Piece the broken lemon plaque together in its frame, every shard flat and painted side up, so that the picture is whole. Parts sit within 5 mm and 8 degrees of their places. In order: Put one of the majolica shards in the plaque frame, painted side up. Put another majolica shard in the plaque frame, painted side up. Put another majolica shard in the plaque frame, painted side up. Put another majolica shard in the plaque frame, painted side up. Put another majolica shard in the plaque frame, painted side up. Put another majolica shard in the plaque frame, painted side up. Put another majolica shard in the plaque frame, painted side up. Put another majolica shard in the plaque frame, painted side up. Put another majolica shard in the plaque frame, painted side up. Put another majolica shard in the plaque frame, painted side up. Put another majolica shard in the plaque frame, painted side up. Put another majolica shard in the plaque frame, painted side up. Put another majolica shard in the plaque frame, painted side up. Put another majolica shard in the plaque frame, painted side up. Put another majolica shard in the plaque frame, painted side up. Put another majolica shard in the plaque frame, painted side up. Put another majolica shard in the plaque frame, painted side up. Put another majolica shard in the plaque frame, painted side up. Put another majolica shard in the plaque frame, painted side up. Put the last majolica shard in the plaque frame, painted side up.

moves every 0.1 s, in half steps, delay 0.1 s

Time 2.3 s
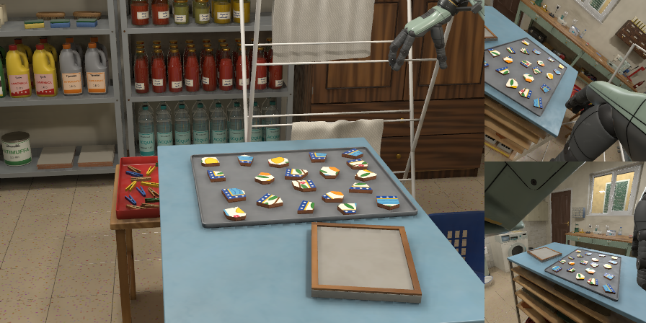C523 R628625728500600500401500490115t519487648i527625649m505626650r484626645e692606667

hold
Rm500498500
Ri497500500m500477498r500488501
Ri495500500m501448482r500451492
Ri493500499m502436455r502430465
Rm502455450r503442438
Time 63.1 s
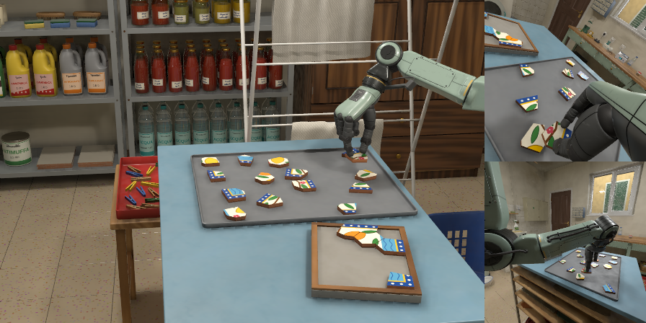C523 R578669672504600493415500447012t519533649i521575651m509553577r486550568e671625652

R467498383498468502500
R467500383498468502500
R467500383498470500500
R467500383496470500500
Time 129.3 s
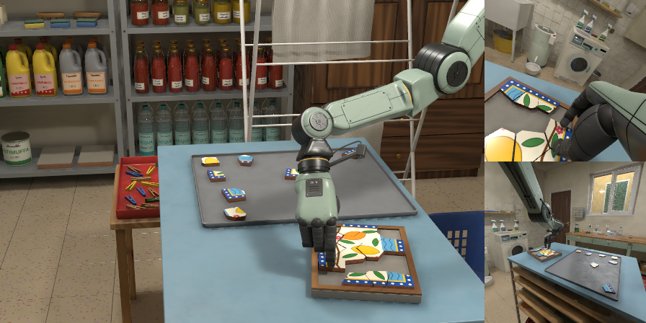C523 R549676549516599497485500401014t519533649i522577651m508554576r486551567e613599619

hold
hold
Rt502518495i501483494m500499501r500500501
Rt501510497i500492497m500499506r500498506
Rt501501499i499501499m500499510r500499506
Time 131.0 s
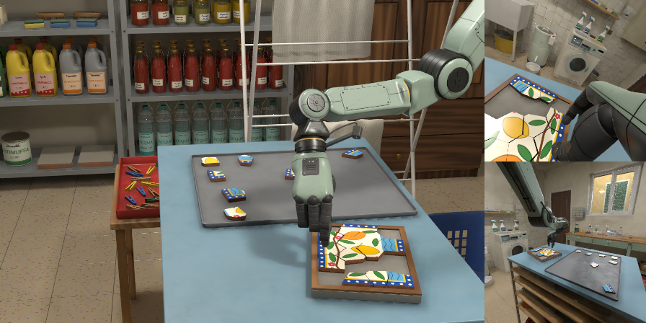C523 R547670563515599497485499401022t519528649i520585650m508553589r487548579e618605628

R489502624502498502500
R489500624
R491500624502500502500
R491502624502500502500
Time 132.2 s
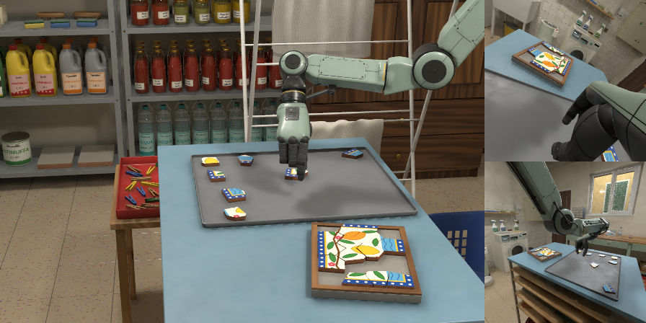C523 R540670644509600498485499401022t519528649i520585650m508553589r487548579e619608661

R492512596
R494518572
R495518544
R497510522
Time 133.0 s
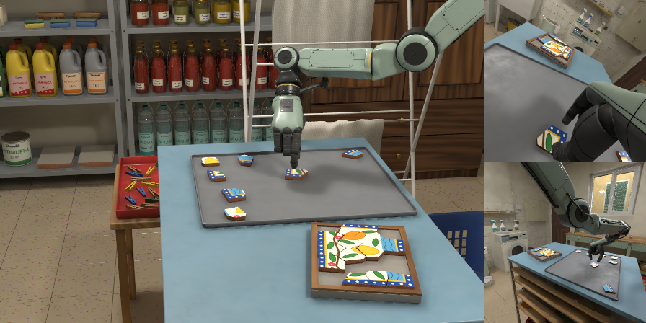C523 R538674668508600499485500401022t519527649i520585650m508553589r487548579e612601672

R500510500
R500518500
R500522500498498500500
R500522500
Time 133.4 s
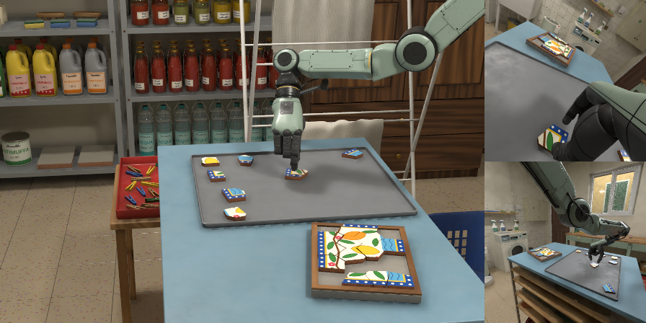C523 R538676668508600499485500401022t519527649i520585650m508553589r487548579e612600672

R500518500500500500500
R500514500t500502500i500497500
R500508500t500505500i501493500
R498504500
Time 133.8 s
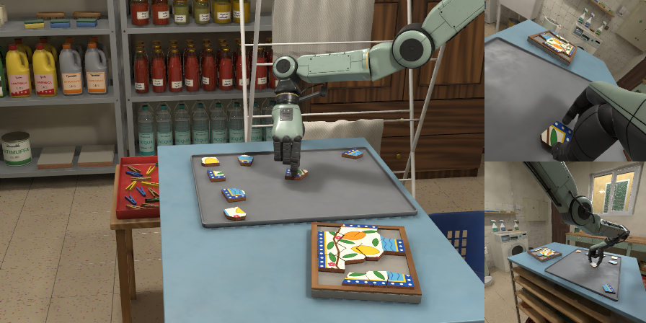C523 R538680668509600498486499401022t519528649i520584650m508553589r487548579e610599673

Rt500504500i501493500
R500504500t500504500i501493500
Rt500499500i501493500
Rt500504499i501494498
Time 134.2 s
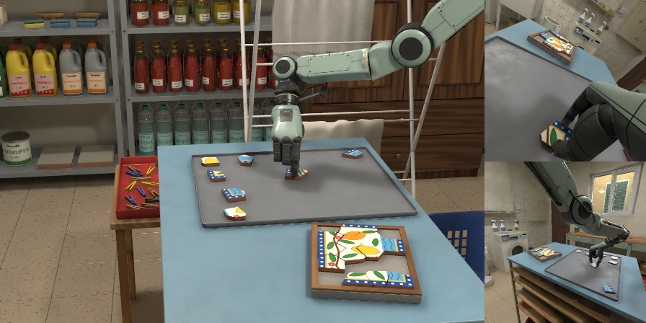C523 R538680668508600498486499401015t520532649i521578651m508553589r487548579e609598673

Rt501511497i502488496m500500497r500500497
Rt502519495i503483493m500499496r500500496
Rt502520495i503481494
Rm500500496r500500497
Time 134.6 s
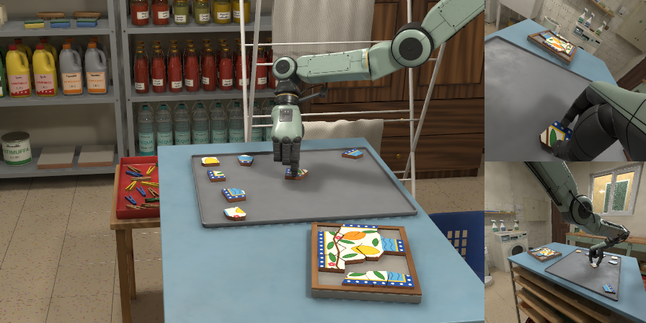C523 R537680668508600498486499401015t520531649i521577651m508552587r487548577e609598673

R502502500m500500496r500500497
R502488500m500500496r500500497
R502472498m500500496r500501497
R502464488m500500496r500501497
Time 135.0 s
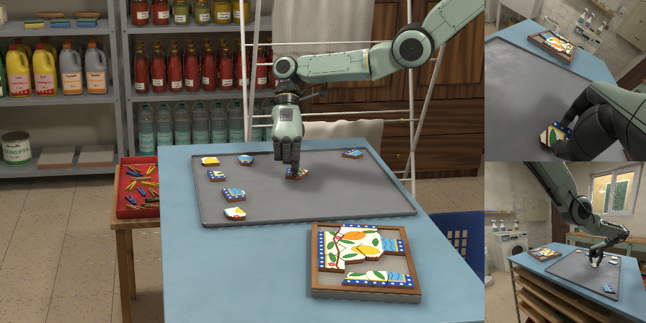C523 R538679668508600498486499401014t520531649i522577651m508552582r487548573e610599673

R503464474
R505464448m500501497r500501497
R506468422500498498500
R507476400
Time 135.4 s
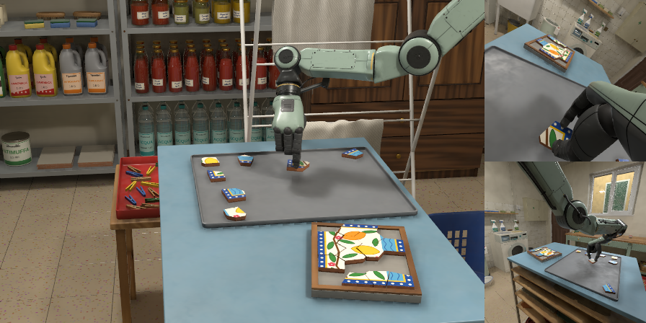C523 R538671662508600498486500401015t520531649i522577651m508552578r487550570e614603669

R507480384m500501499r500502499
R509474380
R511462378498498500500
R511458378
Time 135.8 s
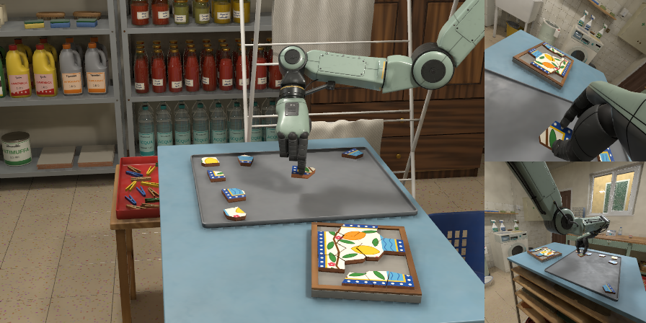C523 R540666638509600499487500401015t520531649i522577651m508554576r487552568e619608658

R509458378498498500500
R507458380
R509458378500498500500
R509456378
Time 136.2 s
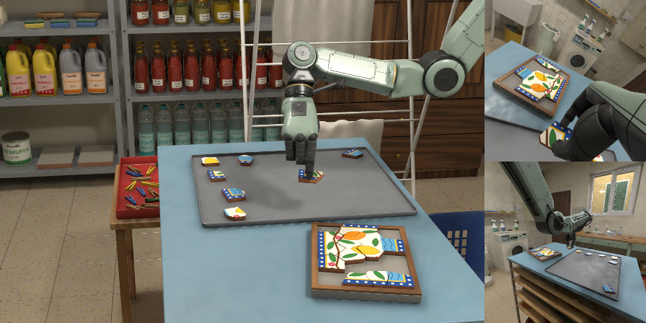C523 R542657611509600499488500401015t520531649i522577651m508554576r487552568e621610647

R509456380498498500500
R509456380
R509458380
R509456380498498500500
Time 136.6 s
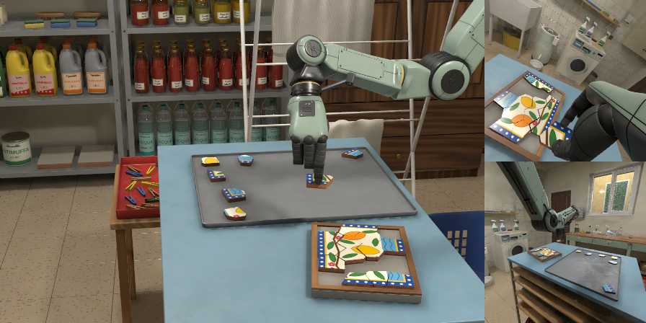C523 R545647584509600500489501401015t520531649i522577651m508554576r487552568e619607636

R509456380
R509456378
R509458380498498500500
R507462396
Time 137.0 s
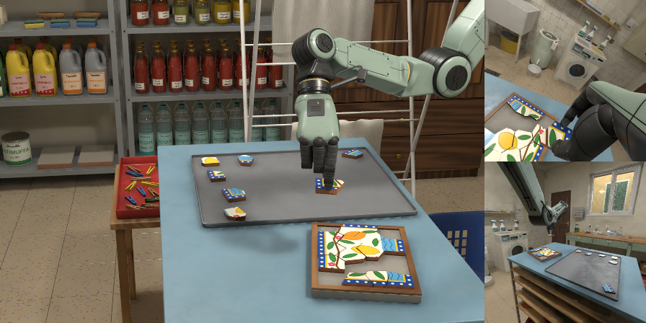C523 R547638557509600500491501400015t520531649i522576651m508554576r487552568e615601623

R506468416
R505478442
R501486466
R500494488
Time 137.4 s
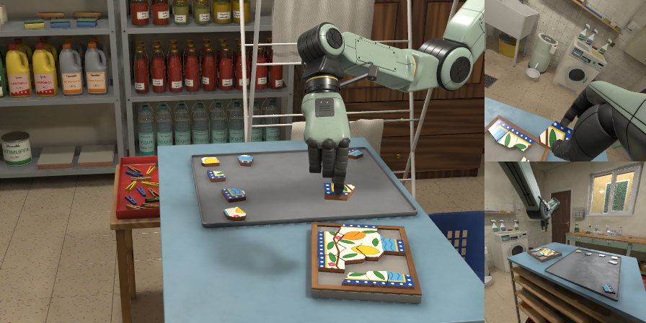C523 R549631537509600500492501400015t520531649i522577651m508554576r487552568e612594612

hold
hold
hold
R500500500
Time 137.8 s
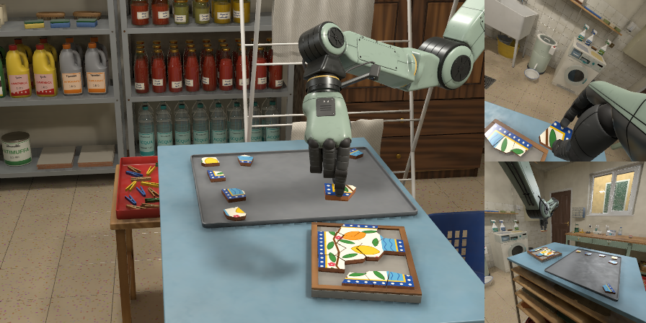C523 R549630536509600499491500400015t520531649i522576651m508554576r487552568e612593612

R500506500e500504498
R500516500e500516498
R500528500e500530498
R500540500e500538500
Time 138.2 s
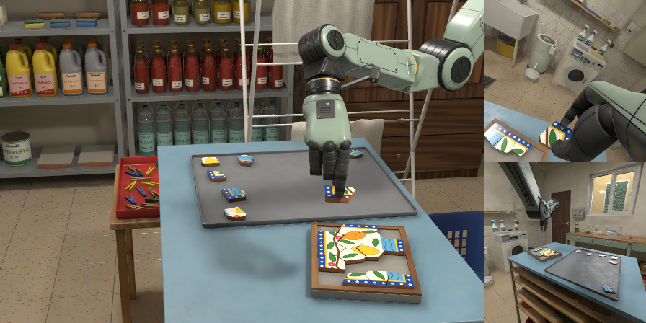C523 R549632536509600499491500400015t520531649i522576651m508554576r487552568e612595612

R500548500e502540500
R500546500e500540500
R500542500e500540500
R500536502e500538500
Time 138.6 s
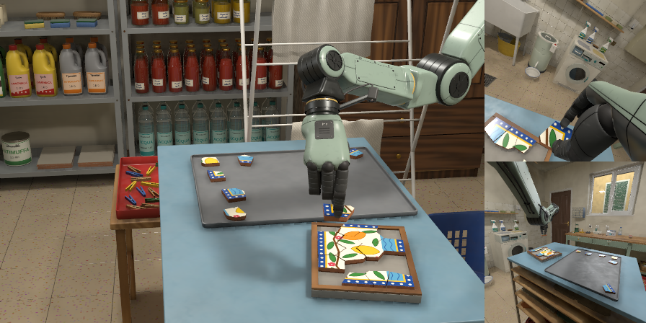C523 R549642536509600499491500400015t520531649i522576651m508554576r487552568e612604612

R500532502e500536500
R500534500e500536498
R500536500e500538498
R500538500e500540498
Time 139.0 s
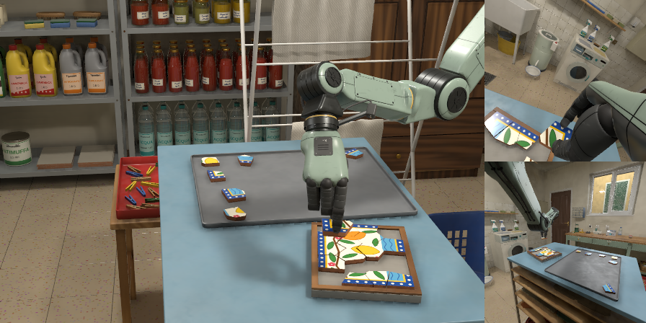C523 R549650536509600499491500400015t520531649i522576651m508554576r487552568e612612612

R500538500e500540498
R500538500e500540498
R502540500e500540500
R502540500e500538500
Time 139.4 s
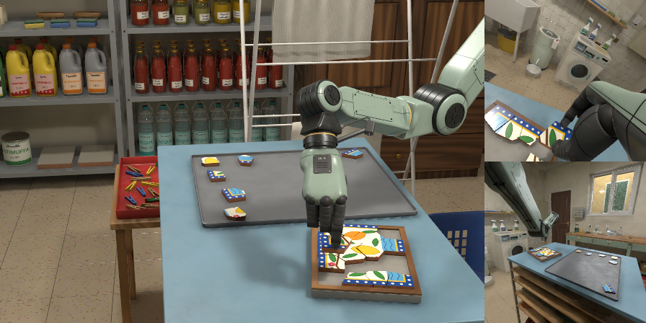C523 R549659536509600499491500400015t520531649i522576651m508554576r487552568e612621612

R500536500e500536500
R500534502e498536498
R500532502e498538498
R500526500e498538498
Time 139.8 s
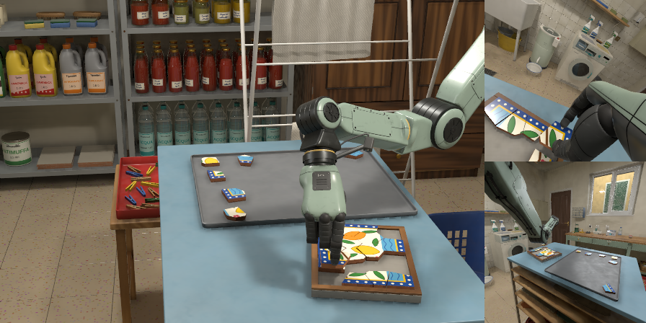C523 R549667536509600499491500400015t520531649i522576651m508554576r487552568e612629612

R500514500e498524498
hold
hold
hold
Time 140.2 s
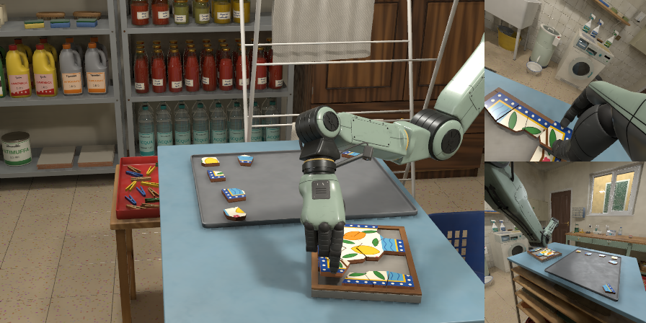C523 R549671536509600499491500400015t520531649i522576651m508554576r487552568e612634612

hold
R500502500
R498504500500500498500
R496506500500504494500
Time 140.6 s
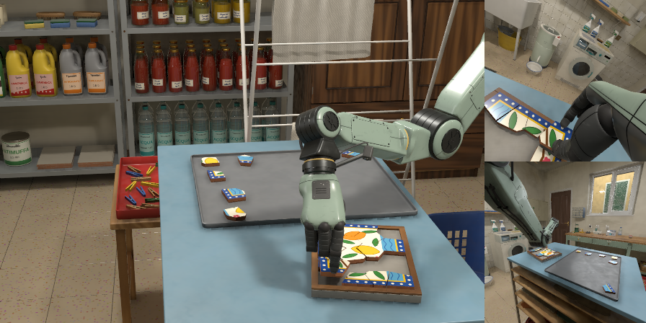C523 R549671536509600499491500400015t520531649i522576651m508554576r487552568e612634612

R494508500500506492500
R496508500
R498506502
R500508502
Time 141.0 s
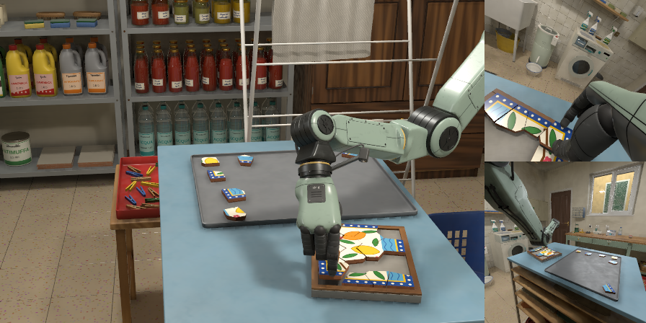C523 R548673536513599499489501401015t520531649i522576651m508554576r487552568e610633611

R502510500
R502512500
R500510500
R500508502
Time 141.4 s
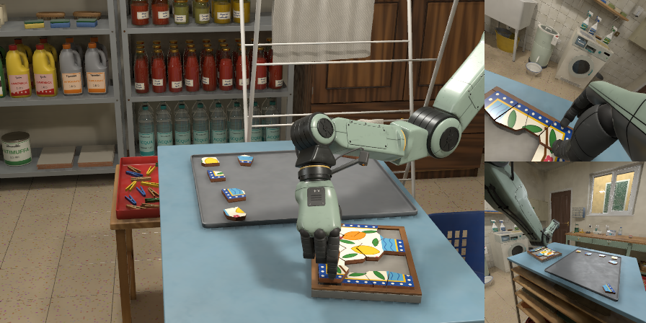C523 R548675536513599499489500401015t520531649i522576651m508554576r487552568e611634612

R500506502
hold
hold
Rt502518495i502483494m500500501r500499500
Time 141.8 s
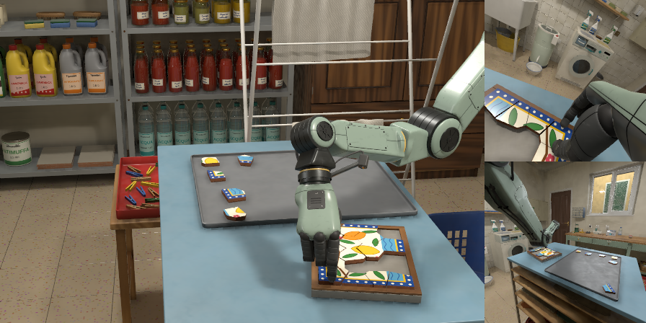C523 R548676536513599499489500401015t520531649i522577651m508554576r487552568e611634612

Rt501511498i501491497m500499505r500498504
Rt500503499i499500499m500499507r500497509
Rt500500499i499504500m500498510r500500509
Rt500499500i498505500m499500505r500499507
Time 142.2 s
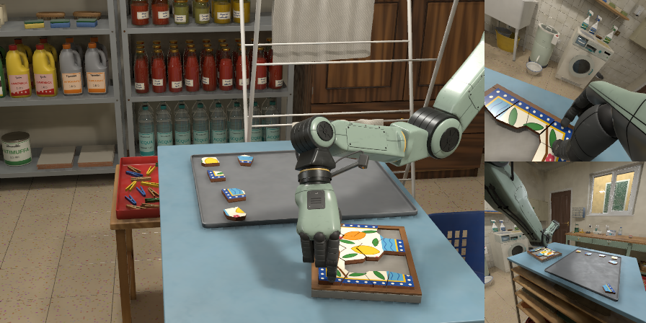C523 R548676536513599499489501401015t520531649i521578650m509553582r487549574e611634612

Rt500499500m499500503r500499504
R500494500m500500503
R500482500i500500499m500500503
R498474504498504500500t500497501i500502500m500500503
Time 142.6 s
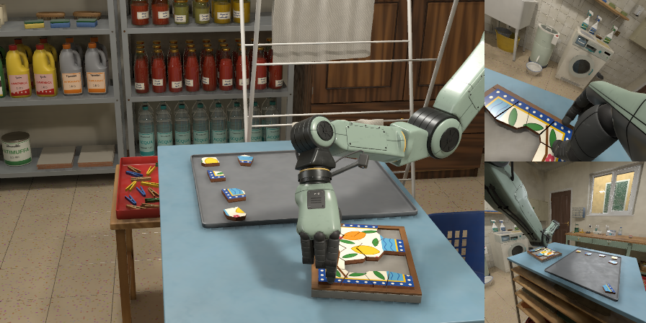C523 R548675536513599499489500401017t520531648i520582650m508552588r487548579e611634612

R494472514500512500500t500494500i500506500
R485480532500524500500t500494500
R473488553500540500500i499504500
R466498575500556500500t500498500
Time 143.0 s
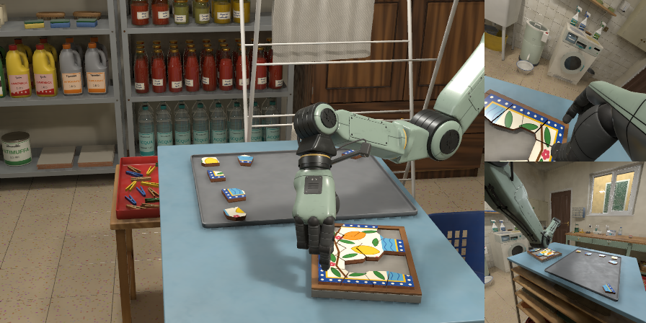C523 R545670541512599497475500403026t519525649i520587650m508552590r487548579e612636614

R458500593500570500500
R455502603502578500500
R451502605502580502500
R451502603504580502500
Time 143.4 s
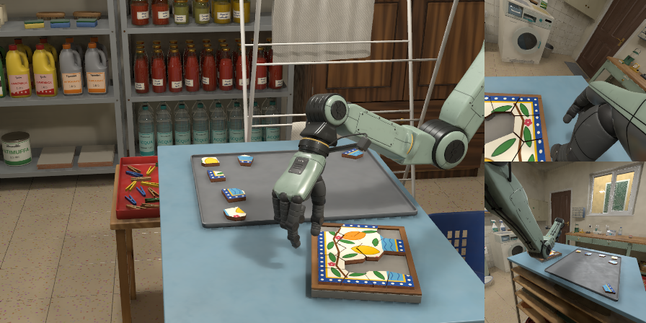C523 R536670561509599490428500430027t519524649i519588650m508552590r487548579e619646624

R451500603504582502500
R451500603504582500500
R451502603504582500500
R451502603506582500500
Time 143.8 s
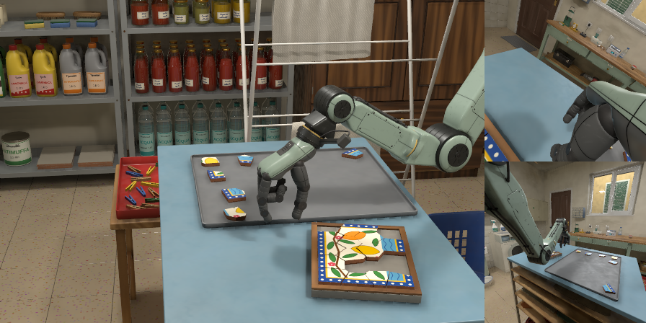C523 R524670584503599488401501485027t519524649i519588650m508552590r487548579e624650630

R451500603506580500500
R451500603504580500500
R449500601504582500500
R449500601506582498500
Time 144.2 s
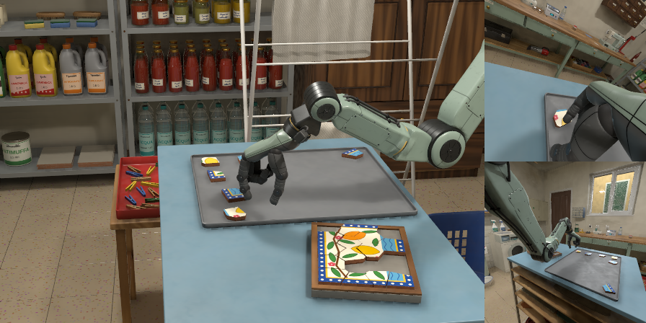C523 R513670606496599489411501545027t519524649i519588650m508552590r487548579e620648630

R449500601506582498500
R452504595504576500500
R460510583504566500500
R470514565502552500500
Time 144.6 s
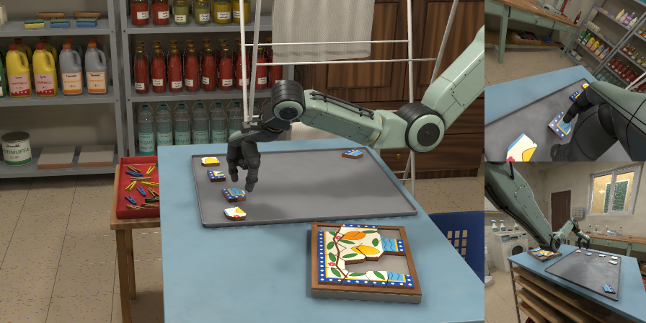C523 R502671628492600494451501587027t519524649i519588650m508552590r487548579e607637630

R479516543502534500500
R489514524502518498500
R496506508502508500500
hold
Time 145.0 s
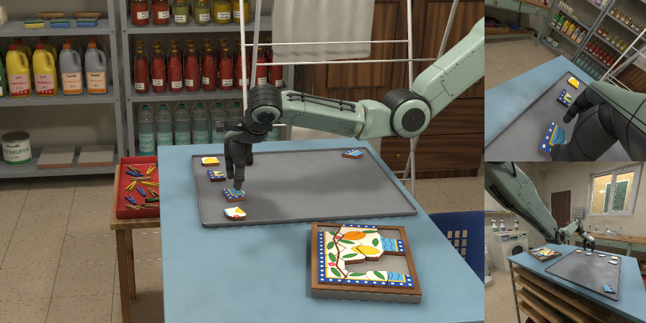C523 R498674636492600497472501596027t519524649i519588650m508552590r487548579e598629631

hold
hold
R502510500
R502520500502500500500
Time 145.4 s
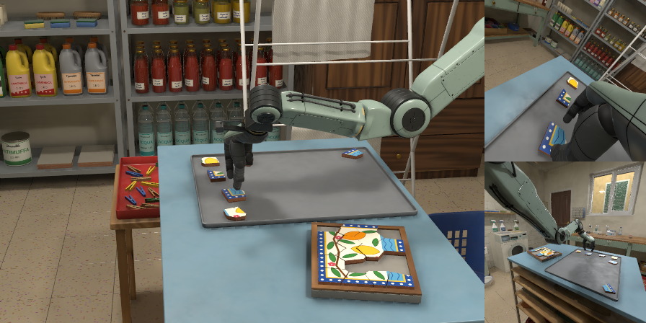C523 R498674636491600497472500596027t519524649i519588650m508552590r487548579e598629631

R502524500
R502522500
R502518500
R500512500t500502500i500497500
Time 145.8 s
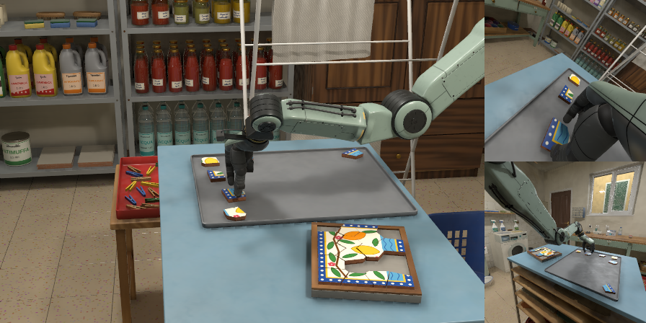C523 R499679636492600498473499596027t519524649i519588650m508552590r487548579e599630631

R500508500t500505500i500494500
Rt500505500
R500502500t500505500i501494500
R500504500t500504500i501493500
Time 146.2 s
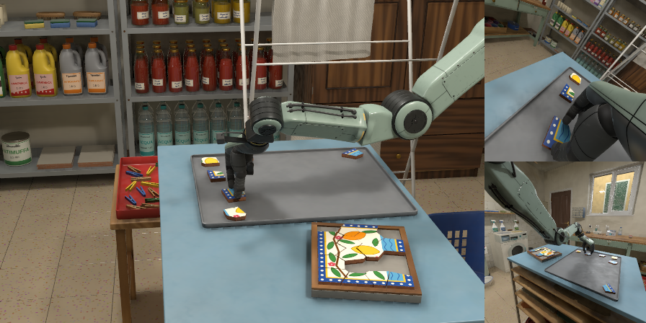C523 R498680636491600498473499596021t520528649i520584650m508552590r487548579e599630631

Rt500504500i501493500
Rt500500499i500497500
Rt500507499i501492498m500500499r500500499
Rt501514497i502485496m500500496r500500496
Rt501519496i503480494
Rm500500496r500500496
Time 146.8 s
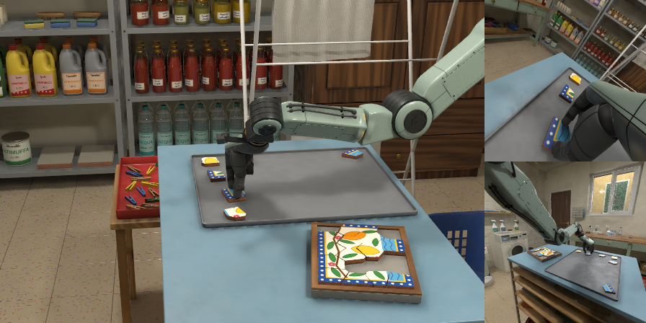C523 R498680636491600498473499596019t519529649i520581651m508552588r487548578e599630631

R500502500m500500496r500500497
R500488500m500500496r500500497
R502472498m500500496r500501497
R508464494500492500500
